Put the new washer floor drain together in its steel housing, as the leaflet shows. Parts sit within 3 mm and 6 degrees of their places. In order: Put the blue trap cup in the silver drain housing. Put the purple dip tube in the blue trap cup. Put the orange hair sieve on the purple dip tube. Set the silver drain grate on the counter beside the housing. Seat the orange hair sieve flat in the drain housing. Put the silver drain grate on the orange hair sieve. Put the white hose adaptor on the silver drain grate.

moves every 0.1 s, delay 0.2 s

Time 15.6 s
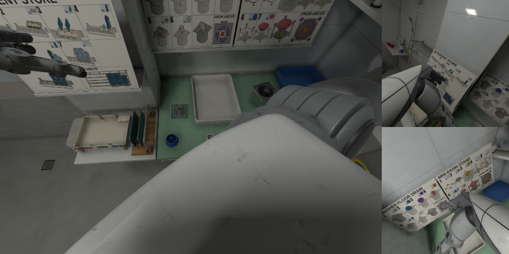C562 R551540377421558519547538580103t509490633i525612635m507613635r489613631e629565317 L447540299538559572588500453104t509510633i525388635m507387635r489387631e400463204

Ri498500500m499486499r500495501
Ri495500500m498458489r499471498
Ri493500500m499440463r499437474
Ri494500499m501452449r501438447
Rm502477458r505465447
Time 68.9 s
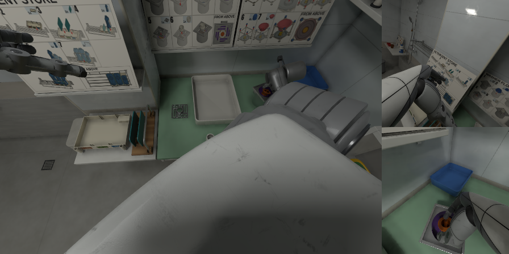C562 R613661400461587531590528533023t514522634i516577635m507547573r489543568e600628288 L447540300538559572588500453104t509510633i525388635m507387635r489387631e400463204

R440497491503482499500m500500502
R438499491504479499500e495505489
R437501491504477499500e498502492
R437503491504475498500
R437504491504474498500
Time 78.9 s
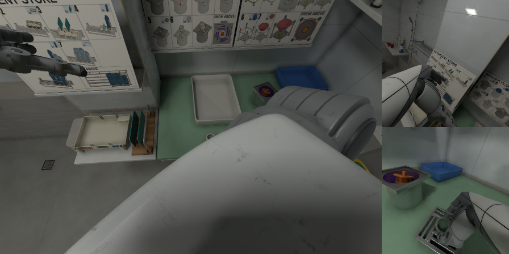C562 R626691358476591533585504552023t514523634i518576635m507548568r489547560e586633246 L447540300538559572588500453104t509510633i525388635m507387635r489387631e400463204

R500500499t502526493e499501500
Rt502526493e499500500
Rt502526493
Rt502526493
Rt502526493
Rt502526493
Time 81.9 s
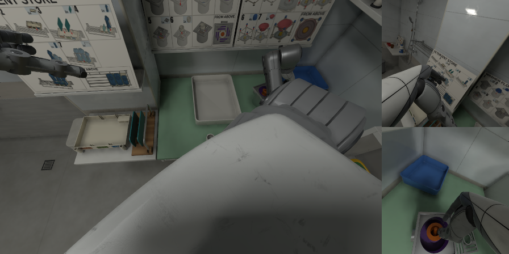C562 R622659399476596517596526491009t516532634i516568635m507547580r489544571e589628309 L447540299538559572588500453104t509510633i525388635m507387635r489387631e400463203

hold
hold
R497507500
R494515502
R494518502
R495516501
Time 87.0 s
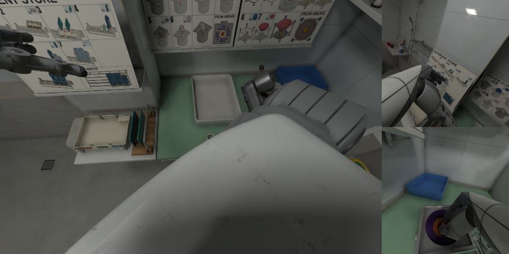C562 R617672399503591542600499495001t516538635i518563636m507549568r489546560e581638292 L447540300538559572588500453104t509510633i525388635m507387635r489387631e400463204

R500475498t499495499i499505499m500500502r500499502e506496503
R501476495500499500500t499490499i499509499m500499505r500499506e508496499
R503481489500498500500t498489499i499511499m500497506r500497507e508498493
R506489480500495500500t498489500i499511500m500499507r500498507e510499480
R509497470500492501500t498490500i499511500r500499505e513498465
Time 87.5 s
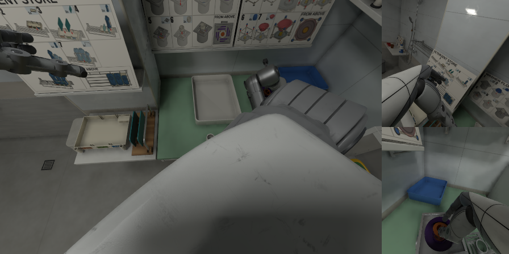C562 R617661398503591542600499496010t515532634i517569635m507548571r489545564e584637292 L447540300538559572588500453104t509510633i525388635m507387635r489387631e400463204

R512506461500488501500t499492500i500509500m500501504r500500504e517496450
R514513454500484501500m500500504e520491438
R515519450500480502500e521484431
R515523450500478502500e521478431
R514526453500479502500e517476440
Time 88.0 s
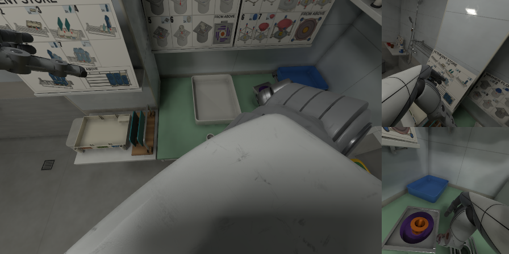C562 R623664379493591541599500517029t513519634i516583635m507547579r489543571e591635270 L447540300538559572588500453104t509510633i525388635m507387635r489387631e400463204

R512528458500482502500e513476451
R509527466501488502500e507482465
R506524475501493501500
R503519485500496500500
R500514493
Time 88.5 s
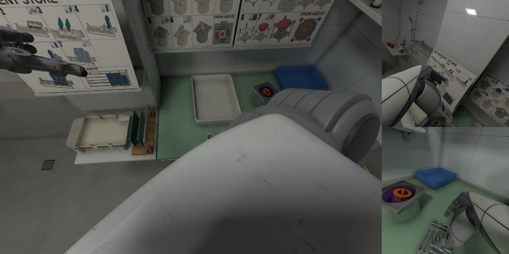C562 R628678358478591536589503546030t513519634i516583635m507547580r489543571e599623242 L447540300538559572588500453104t509510633i525388635m507387635r489387631e400463205

R499507497
hold
hold
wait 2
R497493503500501501500t501504500i500497500
R494487508500502502500t501507500i500494500
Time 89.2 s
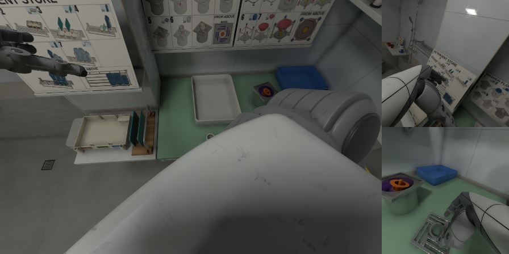C562 R629683355477591536587503548030t513519634i516583635m507547580r489543571e598623239 L447540300538559572588500453104t509510633i525388635m507387635r489387631e400463204

R494480517500504503500t502510500i500491500
R494474527499507505500t502510500i500490500
R495469537498512509500t500499500i500499500
R495466544497515511500t500503499i500496499m500500499r500500499
R496467546496516511500t500499500i500499500m499500500r500500501e512503559
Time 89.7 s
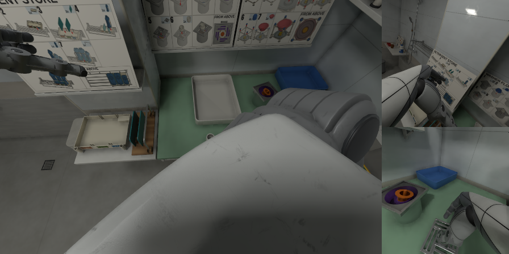C562 R626676363475590537590508542016t515528634i517575635m507547580r489543571e600624246 L447540300538559572588500453104t509510633i525388635m507387635r489387631e400463205

R496471546497515511500t500502501i499497501e509501560
R497479542498511508500t500501501r500500501
R498487535498507505500t501503500i500496500
R499495524499504502500i500496499r500500499
R500500514t500507499i501492498m500500499r500500498
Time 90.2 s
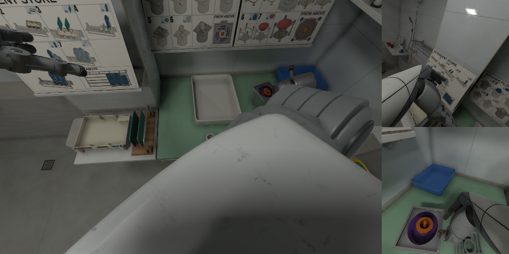C562 R624661385468586540595527519014t515529634i516573636m506547580r489543572e604626274 L447540300538559572588500453104t509510633i525388635m507387635r489387631e400463204

R500501506t500502500i500499500m500500501r500500499
Rt500501500i500498500m500501500
R500499499t500498501i500502501m500501501r500500501
Ri500501500
Rm500500501
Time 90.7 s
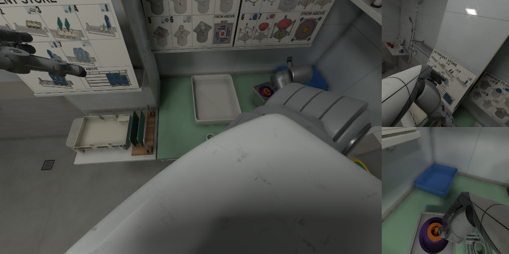C562 R623660395467585540595530513007t516534634i517568635m506547580r489543570e603626284 L447540300538559572588500453104t509510633i525388635m507387635r489387631e400463203

hold
hold
R496505502
R492512506
R492516507
R494515506
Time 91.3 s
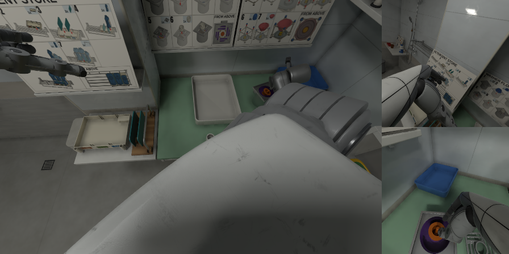C562 R622662396467585540595530514009t516532635i517568635m507547581r489543571e602626284 L447540300538559572588500453104t509510633i525388635m507387635r489387631e400463204

R496511503
R498506500t500503500i499500500
R500503498t501506500i500496500
hold
Rt501506500i500496500
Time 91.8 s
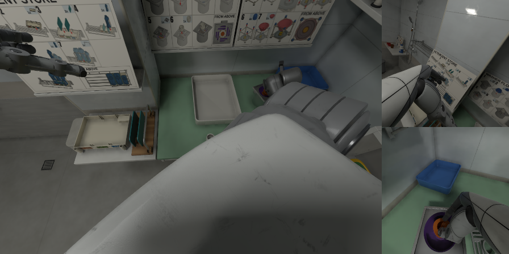C562 R620668399467586540595530514008t516534635i517568635m507547581r489543571e599629287 L447540300538559572588500453104t509510633i525388635m507387635r489387631e400463203

Rt501505500i500496500
Rt500503500i500496500
R500499499t500499499i501496500
Rt500504499i500498500
Rt501509497i501495498m500500498r500500499
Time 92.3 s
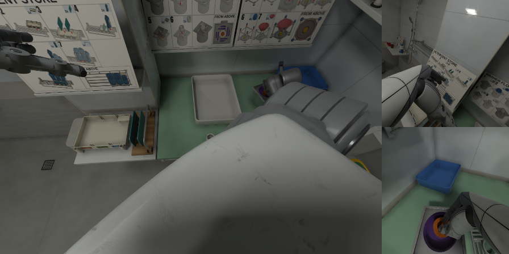C562 R620669399468586540595530513000t517539635i517563636m507547581r489543571e599629287 L447540300538559572588500453104t509510633i525388635m507387635r489387631e400463204

Rt501514496i501491496m500500496r500500497
Rt502514496i502490496
Rt501512496m500500497r500500497
Rt501512496m500500497r500500497
Rt501511496m500500497r500500497
R499498499499500498500t501511496m500500497r500500497
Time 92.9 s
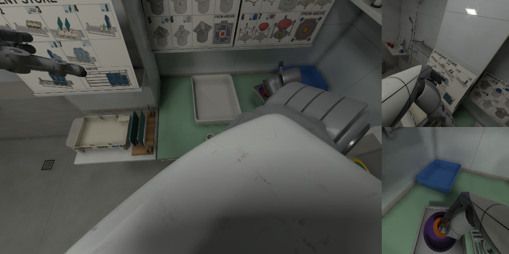C562 R620669399467585540595530513000t517541634i517562635m507547577r489544569e599629287 L447540300538559572588500453104t509510633i525388635m507387635r489387631e400463204

R498496500499500495500t501511496m500500497r500501497
R497496500498500493500
R497497500498500493500t501511497m500500497r500501497e501498504
R497498499498500492500
R497499499497500492500t501511497m500500497r500501498
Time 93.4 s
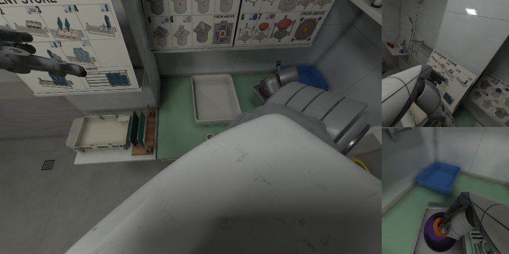C562 R619668399473588539596524513000t517541634i518562635m507548572r489544564e598629288 L447540300538559572588500453104t509510633i525388635m507387635r489387631e400463204

R496499500497500492500
R496500500498500491500t501511496i501489496m500501498r500501499
R496501500498500491500
R495502500498500492500
R496502500498500493500
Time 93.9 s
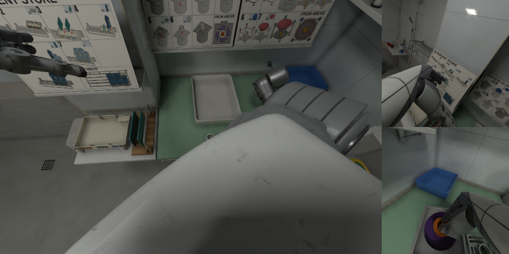C562 R618669399487593534599509512000t517541634i518562635m507548569r489546561e598629290 L447540300538559572588500453104t509510633i525388635m507387635r489387631e400463204

R497503500498500495500
R498504499499500497500
R499504498
R500503498
R500502499
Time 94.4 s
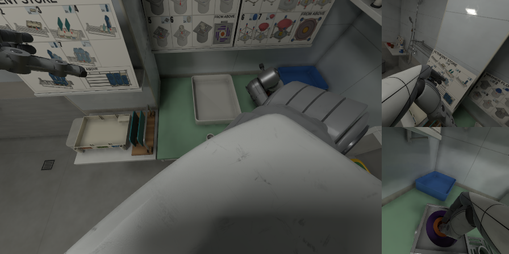C562 R617671399498595531599498512000t517541634i517562635m507549568r489546561e596630292 L447540300538559572588500453104t509510633i525388635m507387635r489387631e400463204

R500501499
hold
R500500498
hold
hold
Rt501508498i501492498r500501500
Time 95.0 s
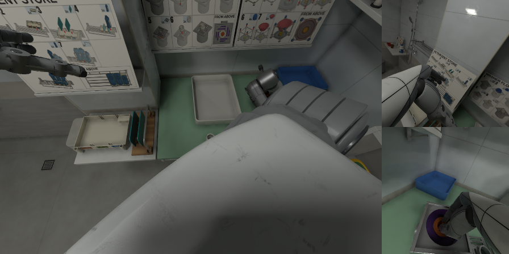C562 R617672399498595531599498512000t517541634i517562635m507549568r489546561e595630292 L447540300538559572588500453104t509510633i525388635m507387635r489387631e400463204

Rt500503499i500497499r500501500
Rt500499500i500501500r500499500
Rr500499500
Rt500499500i500501500
Rt500499500i500501500
Rt499497500i499503500
Rt499495500i499504500
Ri499503500
Rt499495500i500501500
Rt499495501
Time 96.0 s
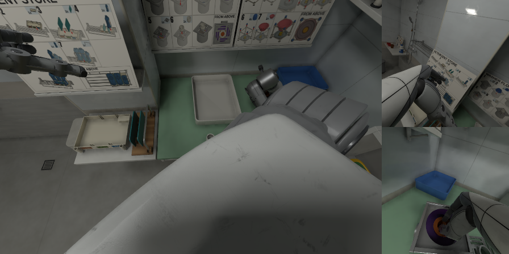C562 R617672399498595531599498512002t517539634i517566635m507549568r489546561e595630292 L447540300538559572588500453104t509510633i525388635m507387635r489387631e400463204

R499499499t499495501
Rt499495501
hold
Ri499502500
hold
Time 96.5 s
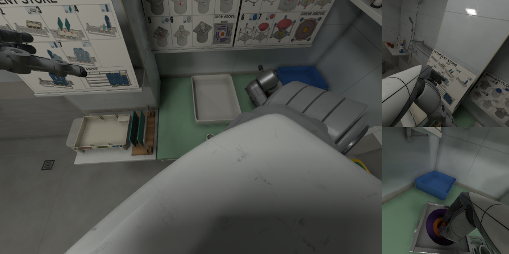C562 R617672399498595531599498512004t516537633i517565635m507549568r489546561e595630292 L447540300538559572588500453104t509510633i525388635m507387635r489387631e400463204

Rt499496501i499503500
Ri499503501
R500499499m500498512r500498511
R500498499t500502500i500498500m500498511r500498510
R500497499t500507498i501493498m500499507r500499506
R500497499t500507498m500500497r500500497
R500495499t500497501i500502501m500500502r500500502
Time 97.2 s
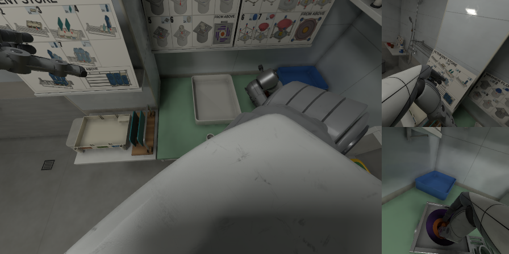C562 R617672399498595531599498512005t516535634i516567635m507546577r489543569e595630292 L447540300538559572588500453104t509510633i525388635m507387635r489387631e400463204

R500494499t499494502i499505502m500500502
R500494498t499493502i499506502r500500504
R500493498t500498500i500502500m500501502
R500492499
R500493499e504497501
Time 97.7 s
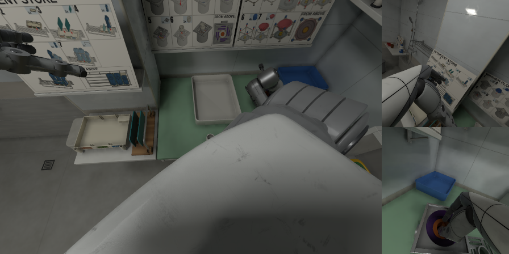C562 R617670399498595531599498512007t516534635i517567636m507547579r489543571e595630292 L447540300538559572588500453104t509510633i525388635m507387635r489387631e400463204

R500495499i500499500
hold
hold
R500492498t500499500i500501500
R500485498t499495500i499505500
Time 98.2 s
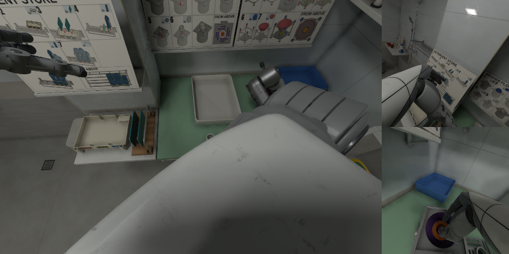C562 R617668399498595531599498512007t516534634i517567636m507547580r489543571e597629292 L447540300538559572588500453104t509510633i525388635m507387635r489387631e400463204

R501480496t499492500i499508500
R502480493500499500500t498490500i499510500
R504485485501498500500t498489500i500511500
R507492475502496501500t499491500i500509500e512496473
R510502463502493502500e514495456
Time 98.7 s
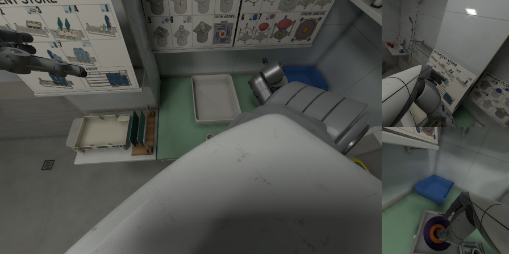C562 R617661398498595531599498512018t515527634i516574635m507547581r489543571e598628291 L447540300538559572588500453104t509510633i525388635m507387635r489387631e400463204

R512510455502490503500e513494443
R515519449504488503500e510491433
R516524446505486503500e507486429
R514528447504486503500e503483433
R513529453504487503500
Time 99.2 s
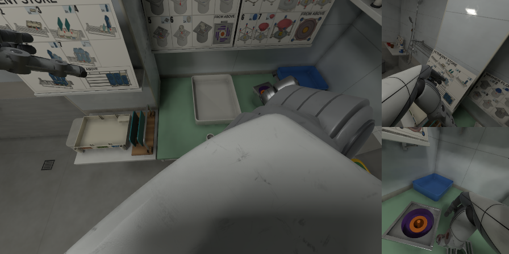C562 R622664379490593534596501527031t513518634i516583636m507547581r489543571e605625266 L447540300538559572588500453104t509510633i525388635m507387635r489387631e400463204

R510529462503490503500
R507527471502494502500
R503522483
R500516492
R499508497
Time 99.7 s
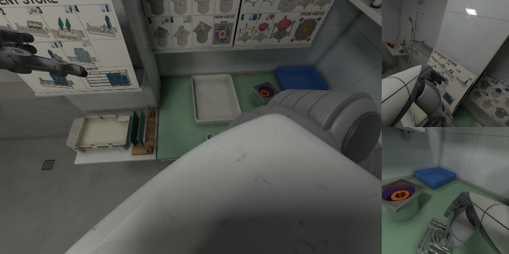C562 R628679357479591536589503546031t513518634i516583636m507547581r489543571e604619240 L447540300538559572588500453104t509510633i525388635m507387635r489387631e400463205

hold
hold
hold
hold
R497507504
R494515508
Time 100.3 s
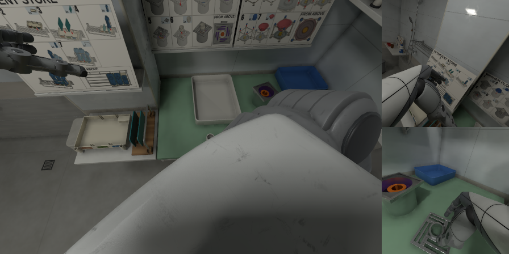C562 R628684355478591536589503546031t513518634i516583636m507547581r489543571e602620239 L447540300538559572588500453104t509510633i525388635m507387635r489387631e400463205

R494518509
R495516506500501500500
R497512503
R499507500t500503500i500498500
R500503499t501506500i500495500
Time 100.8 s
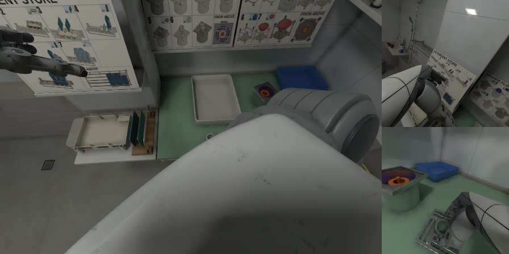C562 R626692358478591536589503545031t513518634i516583636m507547581r489543571e598625244 L447540300538559572588500453104t509510633i525388635m507387635r489387631e400463204

Ri500495500
R499501499t500501500i500495500
Rt500499500i500494500
Ri500498500
R500499499t501509498i501491498m500500498r500500499
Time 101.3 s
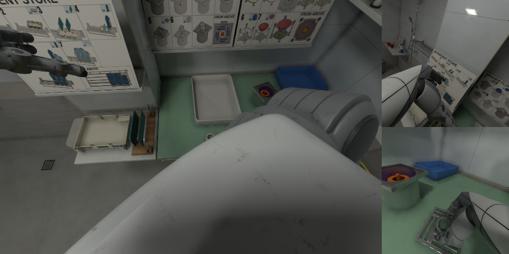C562 R626693359479591536589503545025t514522634i516579636m507547581r489543571e596626245 L447540300538559572588500453104t509510633i525388635m507387635r489387631e400463205

Rt501519496i502482495m500500496r500500497
Rt502527493i503475492
Rt502525494m500500497r500500497
Rt502526494i503475493m500500497r500500497
Rt502526494m500500497r500500497
Rt502526493m500500497r500500497
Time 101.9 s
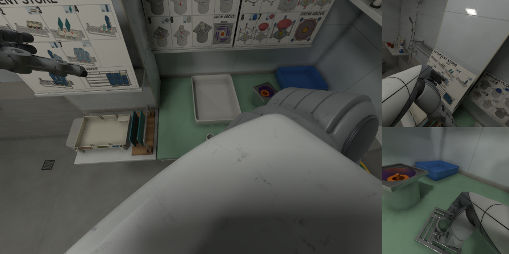C562 R626693359478591536589503545022t514523634i516576635m507547577r489544569e596626245 L447540300538559572588500453104t509510633i525388635m507387635r489387631e400463204

Rt502526493m500500497r500501497
R501496499t502525493m500500497r500501497
R502492499t501526493m500500497r500501497
R504486500t501525493m500500497r500501497e511492498
R505480501t501525493m500501497
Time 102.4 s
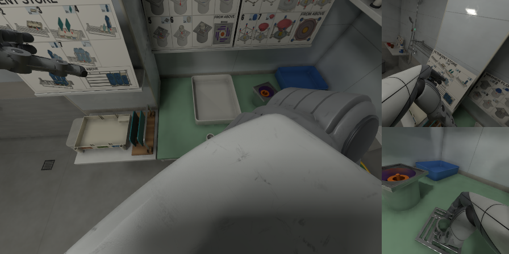C562 R626693359478591536589503545022t514524634i515576635m507548572r489544564e597626245 L447540300538559572588500453104t509510633i525388635m507387635r489387631e400463204

R507470503t501525493r500501499
R508461507499500501500t501525493r500501499
R507458511498501501500t501525493
R505458516498501501500t501525493e527481515
R502461521498501501500t501525493e526482521
